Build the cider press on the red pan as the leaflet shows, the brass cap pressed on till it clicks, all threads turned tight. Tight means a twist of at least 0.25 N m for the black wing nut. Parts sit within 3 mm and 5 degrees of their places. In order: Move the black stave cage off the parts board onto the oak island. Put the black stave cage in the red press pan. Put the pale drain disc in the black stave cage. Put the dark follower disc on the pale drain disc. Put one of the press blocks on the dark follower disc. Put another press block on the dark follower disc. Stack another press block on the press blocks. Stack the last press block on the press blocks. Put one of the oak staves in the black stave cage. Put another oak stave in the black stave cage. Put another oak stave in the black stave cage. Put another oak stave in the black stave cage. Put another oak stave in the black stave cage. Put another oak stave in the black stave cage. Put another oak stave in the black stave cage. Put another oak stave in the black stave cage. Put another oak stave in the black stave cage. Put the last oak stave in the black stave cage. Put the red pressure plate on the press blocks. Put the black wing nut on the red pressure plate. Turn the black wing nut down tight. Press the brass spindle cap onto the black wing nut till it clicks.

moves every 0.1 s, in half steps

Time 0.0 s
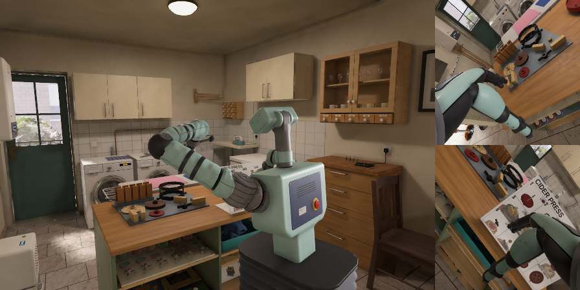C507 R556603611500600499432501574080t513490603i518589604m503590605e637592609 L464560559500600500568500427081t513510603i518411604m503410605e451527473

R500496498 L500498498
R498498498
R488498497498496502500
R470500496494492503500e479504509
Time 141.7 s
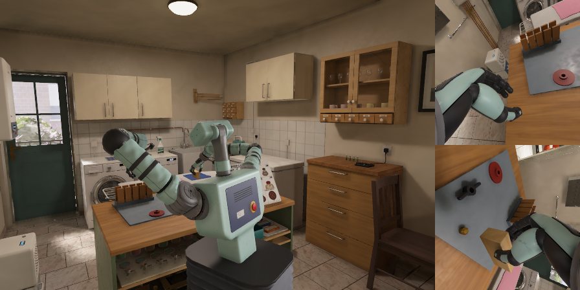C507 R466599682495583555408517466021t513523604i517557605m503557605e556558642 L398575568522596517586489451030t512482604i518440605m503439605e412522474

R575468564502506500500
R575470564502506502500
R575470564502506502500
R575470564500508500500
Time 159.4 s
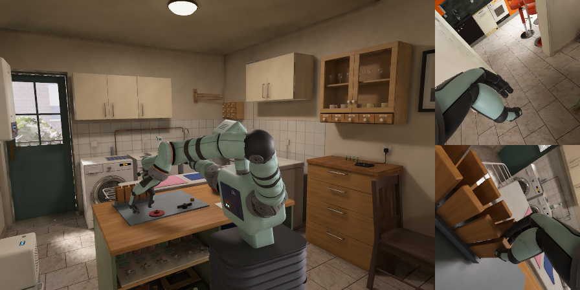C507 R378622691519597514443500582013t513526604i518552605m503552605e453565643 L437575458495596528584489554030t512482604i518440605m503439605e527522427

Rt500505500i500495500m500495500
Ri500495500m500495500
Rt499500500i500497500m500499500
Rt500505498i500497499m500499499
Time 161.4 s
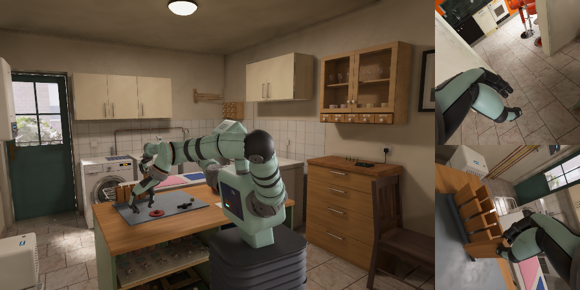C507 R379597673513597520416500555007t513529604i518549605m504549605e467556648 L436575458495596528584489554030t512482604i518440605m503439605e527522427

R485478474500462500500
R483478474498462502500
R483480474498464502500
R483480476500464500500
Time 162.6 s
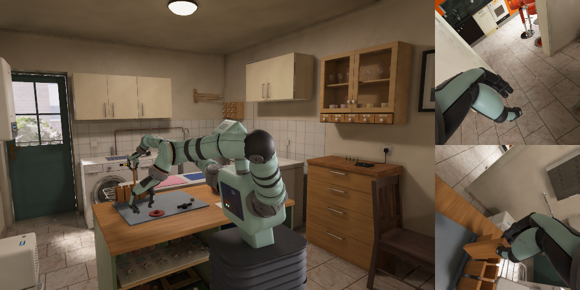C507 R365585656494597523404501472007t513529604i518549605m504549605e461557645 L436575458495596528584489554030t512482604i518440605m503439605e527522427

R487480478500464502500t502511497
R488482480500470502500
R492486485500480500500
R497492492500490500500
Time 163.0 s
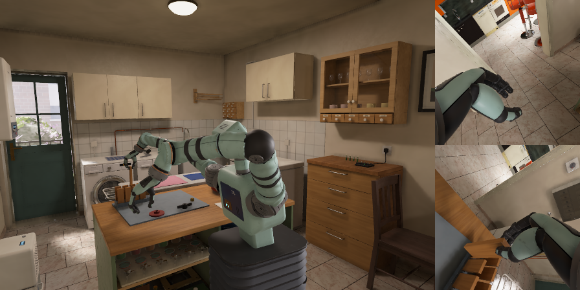C507 R362583653489597521411500454007t513529604i518549605m504549605e456558642 L436575458495596528584489554030t512482604i518440605m503439605e527522427

hold
hold
hold
B496500497
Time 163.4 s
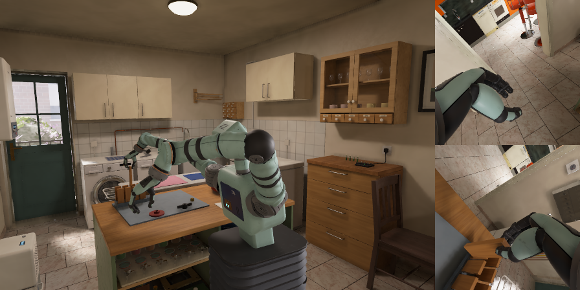C507 R362583653489597521412500453007t514529604i518549605m504549605e455558641 L436575458495596528584489554030t512482604i518440605m503439605e527522427

B484499490
B469498480
R517490508500500502500 B457498472
R521488509 B451498468
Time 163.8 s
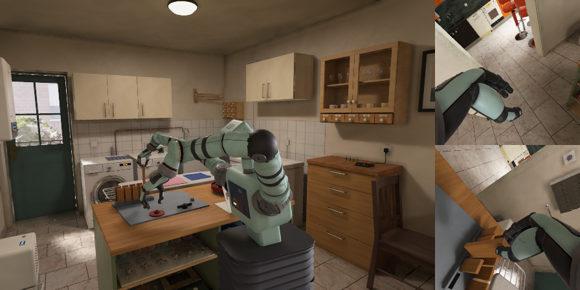C507 R384583671491597522409500460007t514529604i518549605m504549605e473557652 L445575472497596528587489548030t512482604i518440605m503439605e532522433

B451498469
B459498474
B473498483
B488499492
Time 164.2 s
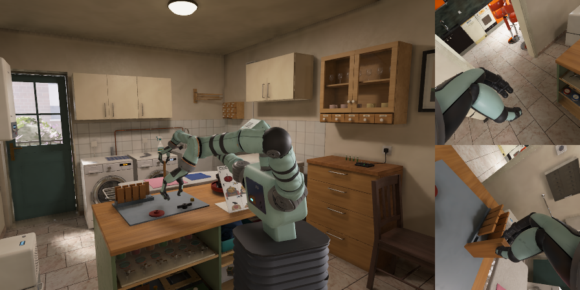C507 R409582689491597522406499466007t514529604i518549605m504549605e497558664 L457574486498596528590489542030t512482604i518440605m503439605e539522441

B491498493
B481495487
B468492479
B457489472
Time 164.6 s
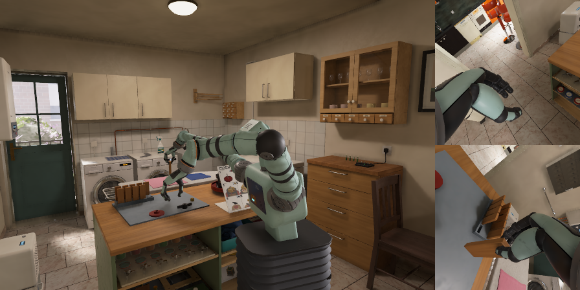C507 R421583700494597523404501471007t514529604i518549605m504549605e510558671 L458576495501596529592488537030t512482604i518440605m503439605e543522447

B448487467
B442486463
B441487461
B444487463
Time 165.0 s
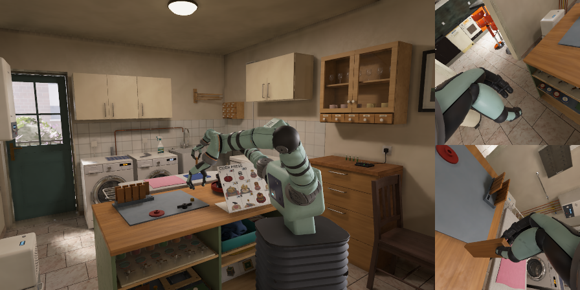C507 R466583729496597523402500482007t514529604i518549605m504549605e546557688 L479575521503596528596489527030t512482604i518440605m503439605e554522462

B449488467
B456490471
B466492478
B479494486
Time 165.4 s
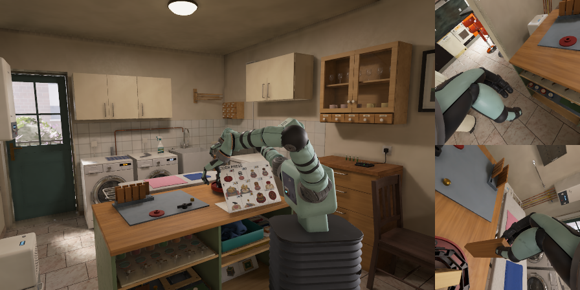C507 R496582745497597523401499489007t514529604i518549605m504549605e575558699 L493574536505596527598489519030t512482604i518440605m503439605e563522473

hold
hold
hold
hold
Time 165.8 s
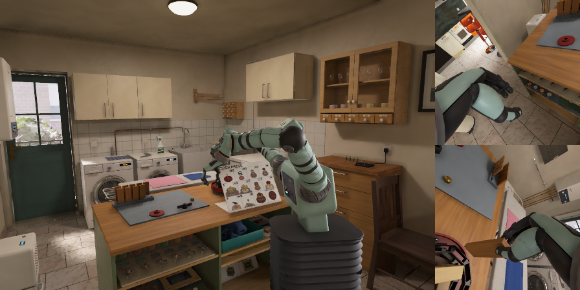C507 R495583745498597524401501490007t514529604i518549605m504549605e579558700 L491576536506596528598488519030t512482604i518440605m503439605e564522474

hold
hold
hold
hold
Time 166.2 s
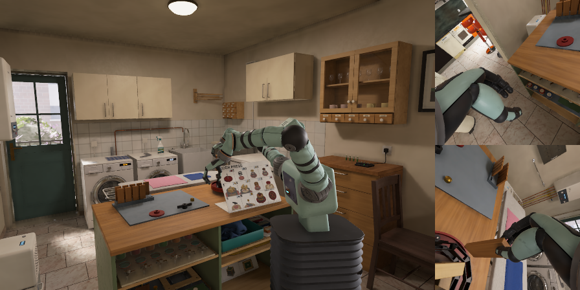C507 R497583746497597523401500490007t514529604i518549605m504549605e579558700 L493575537506596527598489519030t512482604i518440605m503439605e565522474

hold
hold
R506512499500500498500
R512530500502500498500
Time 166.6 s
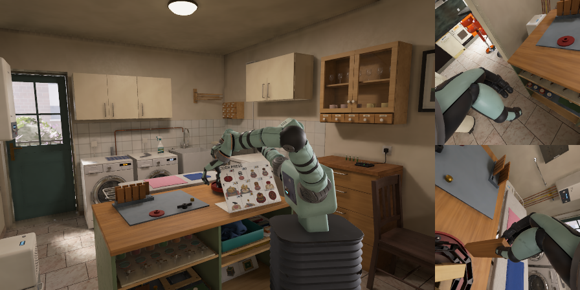C507 R497586746499597524401501490007t514529604i518549605m504549605e579558700 L492575537506596528598489519030t512482604i518440605m503439605e564522474

R510532499502500498500
R506528499
R502514498
hold
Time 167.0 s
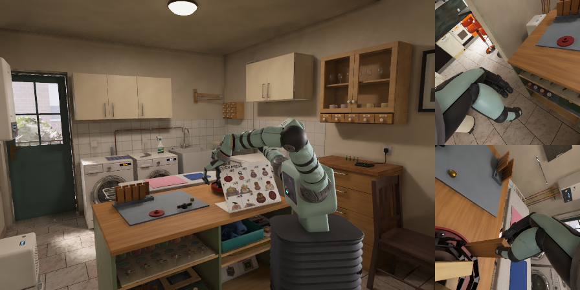C507 R497591746499597525401502490007t514529604i518549605m504549605e581558701 L493575537506596528598489519030t512482604i518440605m503439605e564522474

R502496496
hold
Rt501512496i499493498m499496499
R506496499
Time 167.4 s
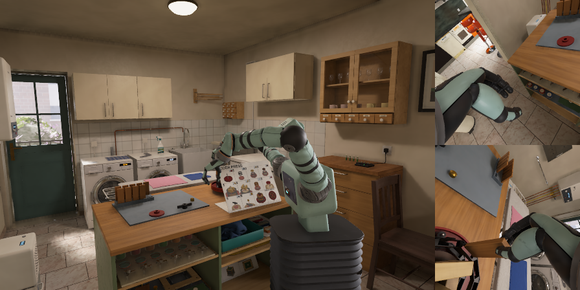C507 R498591746499597524401502490007t514529604i518549605m503549605e582558701 L493575537506596528598489519030t512482604i518440605m503439605e564522474

R506498497
R506502497
R504506499
R502506498
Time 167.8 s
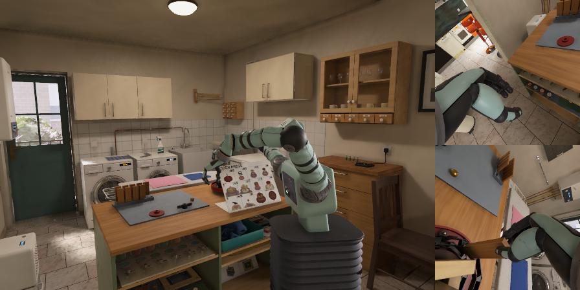C507 R498592746499597525401502490007t513529604i518549605m503549605e583558701 L493575537506596528598489519030t512482604i518440605m503439605e564522474

R502506496
R502508496
R502496500
hold
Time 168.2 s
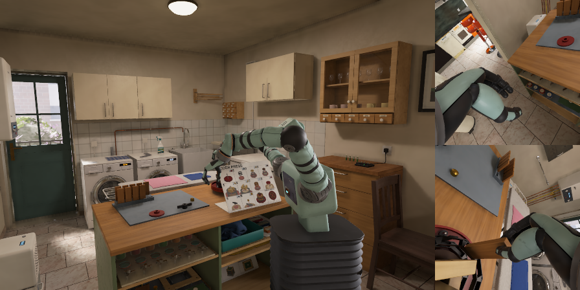C507 R498593746499597525401502490007t513529604i518549605m503549605e583558701 L493575537506596528598489519030t512482604i518440605m503439605e564522474

hold
hold
hold
hold
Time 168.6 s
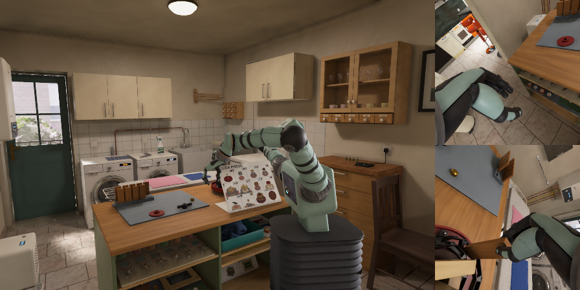C507 R498593746499597525401502490007t513529604i518549605m503549605e583558701 L493575537506596528598489519030t512482604i518440605m503439605e565522474

R502486496
R502480496
R502484498
hold
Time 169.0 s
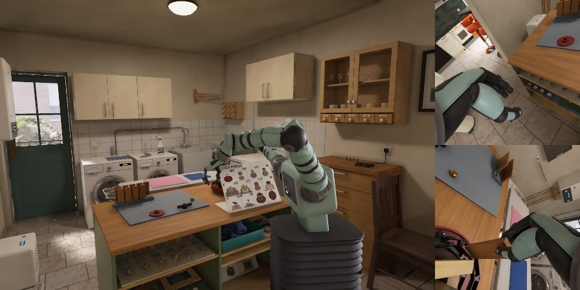C507 R498590746499597524401502490007t513529604i518549605m503549605e582558701 L493575537506596528598489519030t512482604i518440605m503439605e564522474

hold
hold
R502498496
R499502496500498500500t500511496i500492497m501496498
R497504496500496500500
